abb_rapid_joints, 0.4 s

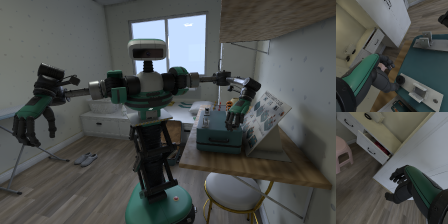R joints 132 98 -105 115 -114 87 -131, 423 -489 1117, 1 1 -100, 82 -57 0, 42, tips 15 18 125, 21 75 125, 4 76 125, -12 76 122, -28 78 109. L joints 97 71 -92 95 122 -69 -58, 478 271 1014, 0 -1 -100, -22 97 0, 47, tips 14 -13 125, 24 -75 125, 7 -75 126, -10 -40 66, -22 -40 59. Torso joints 282. Base. Camera 1014 -315 1336, -87 39 -30, 42 91 -4
T_ROB_R: MoveAbsJ [131.9,98.1,-105.1,115.2,-113.8,87.3,-131.2], vmax, fine, tool0;
T_ROB_R: g_MoveTo 42.0;
T_ROB_R: Set_thumb [15.0,18.3,124.5];
T_ROB_R: Set_index [21.0,74.8,124.8];
T_ROB_R: Set_middle [4.1,75.8,125.0];
T_ROB_R: Set_ring [-12.4,76.3,121.8];
T_ROB_R: Set_little [-27.6,77.8,109.1];
T_ROB_L: MoveAbsJ [97.1,70.6,-91.6,95.5,121.8,-68.8,-58.0], vmax, fine, tool0;
T_ROB_L: g_MoveTo 47.4;
T_ROB_L: Set_thumb [13.5,-12.8,124.6];
T_ROB_L: Set_index [23.8,-75.4,125.4];
T_ROB_L: Set_middle [6.6,-74.9,125.9];
T_ROB_L: Set_ring [-9.7,-40.3,65.8];
T_ROB_L: Set_little [-21.6,-39.5,59.2];
Set_torso [281.5];
Set_base [0.0,0.0,0.0];

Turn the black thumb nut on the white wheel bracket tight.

T_ROB_R: MoveAbsJ [131.9,98.2,-104.9,115.5,-113.8,87.5,-131.1], vmax, fine, tool0;
T_ROB_R: g_MoveTo 42.1;
T_ROB_R: Set_thumb [15.0,18.7,123.8];
T_ROB_R: Set_index [21.0,75.0,124.8];
T_ROB_R: Set_middle [4.1,75.9,125.0];
T_ROB_R: Set_ring [-12.5,76.5,121.7];
T_ROB_R: Set_little [-27.5,77.6,109.1];
T_ROB_L: MoveAbsJ [96.8,72.4,-91.0,101.7,120.2,-66.5,-53.9], vmax, fine, tool0;
T_ROB_L: g_MoveTo 37.6;
T_ROB_L: Set_thumb [15.9,-23.1,123.8];
T_ROB_L: Set_index [23.8,-74.8,125.4];
T_ROB_L: Set_middle [6.6,-75.0,125.8];
T_ROB_L: Set_ring [-9.7,-40.4,65.1];
T_ROB_L: Set_little [-21.3,-39.4,58.6];
Set_base [0.2,-0.1,0.0];
